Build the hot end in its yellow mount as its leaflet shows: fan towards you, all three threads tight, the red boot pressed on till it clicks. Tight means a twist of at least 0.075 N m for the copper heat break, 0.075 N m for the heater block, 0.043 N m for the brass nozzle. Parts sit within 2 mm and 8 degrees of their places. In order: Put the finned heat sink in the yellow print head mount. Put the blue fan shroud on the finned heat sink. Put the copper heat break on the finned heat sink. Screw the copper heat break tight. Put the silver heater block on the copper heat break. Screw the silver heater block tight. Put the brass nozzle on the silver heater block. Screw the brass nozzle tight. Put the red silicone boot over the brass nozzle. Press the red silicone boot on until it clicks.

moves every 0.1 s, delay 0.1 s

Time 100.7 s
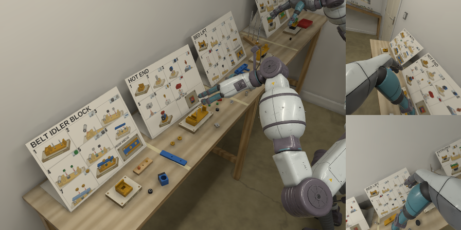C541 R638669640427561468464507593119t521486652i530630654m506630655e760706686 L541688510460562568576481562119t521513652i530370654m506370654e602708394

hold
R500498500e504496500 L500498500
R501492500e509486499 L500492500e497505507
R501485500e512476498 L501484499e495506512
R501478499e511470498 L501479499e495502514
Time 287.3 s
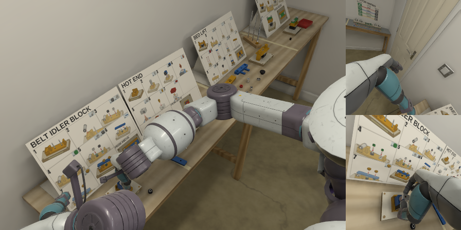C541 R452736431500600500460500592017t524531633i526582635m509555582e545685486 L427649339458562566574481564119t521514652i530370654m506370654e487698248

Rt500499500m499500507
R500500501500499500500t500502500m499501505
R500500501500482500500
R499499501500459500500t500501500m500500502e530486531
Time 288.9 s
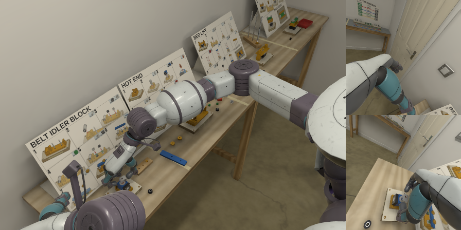C541 R450736431500600501425501433022t524529633i525588635m508554593e565673505 L427649339458562566574481564119t521514652i530370654m506370654e487698249

R499500499499462500500
R499499498499460499500e473505481
R500502497500456498500
R499500498500450499500
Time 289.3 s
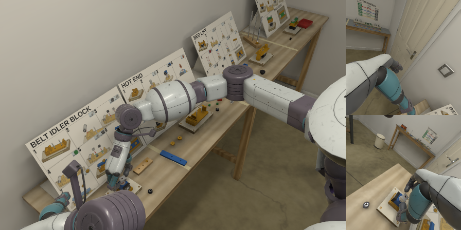C541 R450736431499600500470500405022t524529633i525588635m508554593e556675498 L427649339458562566574481564119t521514652i530370654m506370654e487698248

R500500497500444499500e452501460
R501500497500441499500
R501499497501440499500t500503500i500497500e450489452
R501500498502440498500t500505500i500495500
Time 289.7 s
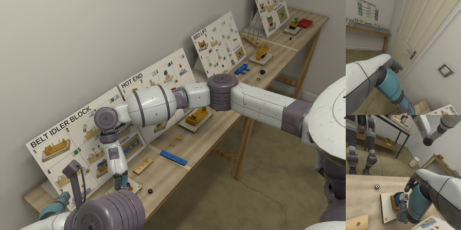C541 R450737430498600498545499410022t524529633i525588635m508554593e538675482 L427649339458562566574481565119t521514652i530370654m506370654e487698249

R501498498502450498500
R501499498502472498500i500495500e480492477
Ri500495500
Rt500501500
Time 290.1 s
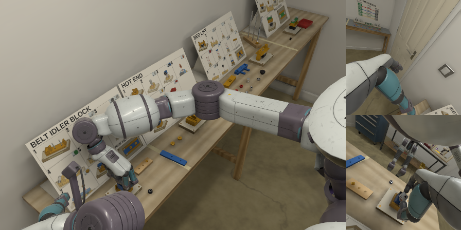C541 R451737429500600498585499447014t524534633i526583635m508554593e530673473 L427650338458562566574481564119t521514652i530370654m506370654e487698248

Rt500502500i500495500
Rt500503500i500495500
R499500499500504500500t500504500i500495500
R499500500500514500500t500501500i500498500
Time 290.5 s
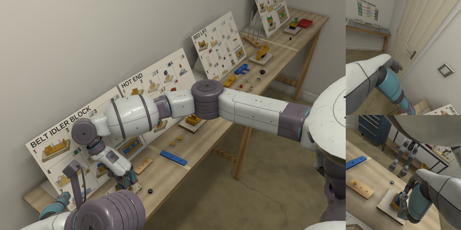C541 R451736430500600500585500447009t524536633i526576635m508554593e529672472 L427649339458562566574481564119t521514652i530370654m506370654e487698248

R500500501500528500500i500499499m500500499
R500501502500543500500t501502498i501497498m500500497e528507532
R499501502500553501500t501505498i501495498m500499496
R499500502499557501500t501506498i501494498m500500496e545506545
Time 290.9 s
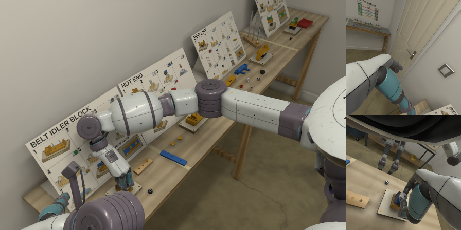C541 R450737430501600501554501416006t524538632i527574634m508554591e538675483 L427649339458562567574481564119t521514652i530370654m506370654e487698248

R500499502499557501500m500500496
R500499503498556501500t501506499m500500496e549499542
R501500502498553502500i501495499m500500496e545489538
R501499502498547502500m500500496
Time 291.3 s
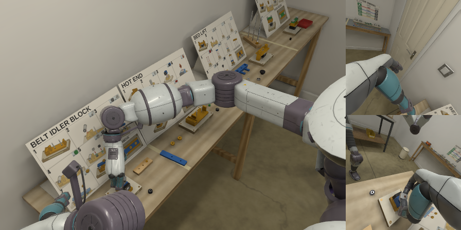C541 R450737431502600501480502402004t524539633i527572634m508554585e556673498 L427649339458562567574481564119t521514652i530370654m506370654e487698248

R501499501499541502500t501506498m501500496e530482523
R501500501499538502500
R501500501499535502500m500501497
R502501500499534502500e514493509
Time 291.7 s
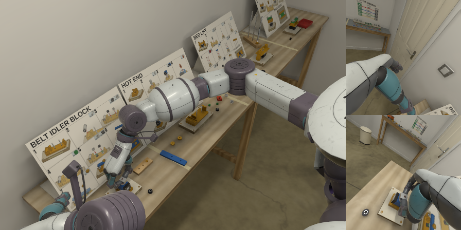C541 R450736431501600501430501429004t524539633i527572635m509554581e565666505 L427649339458562567574481564119t521514652i530370654m506370654e487698248

R501500500500534501500e512511505
R502501500500536501500e511533501
R501501500500538501500e507548495
R501500501501541501500e500545490
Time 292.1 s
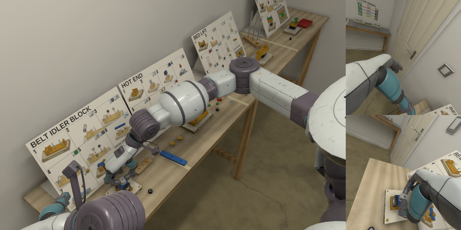C541 R451736431501600499405500470004t524539633i527572635m509555579e569676506 L427649338458562567574481564119t521514652i530370654m506370654e487698248

R501500500501545500500
R501500500502548500500
R501500499502552500500e469514476
R501500499502555500500t501505498m500501499
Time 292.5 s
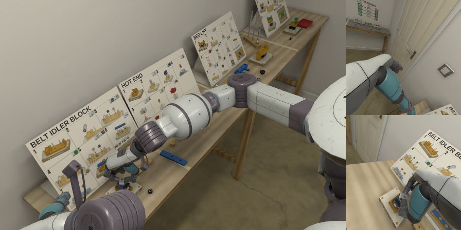C541 R451736432501600498405501531004t524539633i527573635m509555579e562686499 L427649339458562566574481564119t521514652i530370654m506370654e487698248

R501500499502557500500t501502499i500498499e457514463
R502500498503556499500t500499500i500501500m500499500e455510460
R501499498503540499500m500499501e465498471
Rt500499500i500501500e481490487
